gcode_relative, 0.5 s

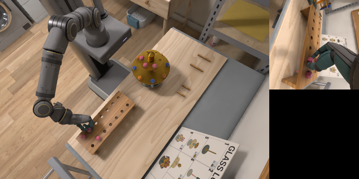R 433 -420 98, 36 -31 -88, 63 77 -1, 8, tips 13 24 104, 13 53 105, 5 37 60. Base. Camera 705 -328 804, -30 24 -92, 77 63 -8

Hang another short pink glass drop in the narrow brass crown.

G91 G1 X2.5 Y15.3 Z67.4 A0.9 B1.2 C0.0 S0.0
M100 (thumb) 0.1 1.0 -0.9
M100 (middle) 0.1 0.1 -4.0
